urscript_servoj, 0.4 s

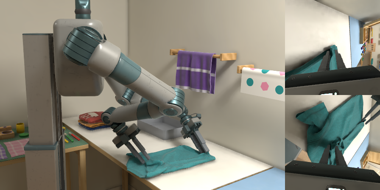R joints 59 -17 -134 112 36 -112 71, 316 60 36, 62 -17 -77, 74 -21 64, 22. L joints 23 37 -42 90 72 -44 49, 626 150 32, 37 -65 -66, 32 -58 75, 22. Torso joints 818. Base. Camera 193 -1339 631, 8 98 -20, 100 -8 1
servoj([1.0349, -0.2890, -2.3368, 1.9578, 0.6222, -1.9575, 1.2437]) # right
rq_move(211) # right
servoj([0.4086, 0.6382, -0.7379, 1.5672, 1.2522, -0.7765, 0.8473]) # left
rq_move(210) # left
set_torso([0.818])
set_base([0.000, 0.000, 0.0000])

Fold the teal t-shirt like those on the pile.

servoj([1.0335, -0.2945, -2.3311, 1.9650, 0.6285, -1.9705, 1.2469]) # right
servoj([0.4029, 0.6528, -0.7327, 1.5828, 1.2581, -0.7788, 0.8496]) # left
set_base([0.000, 0.000, 0.0002])
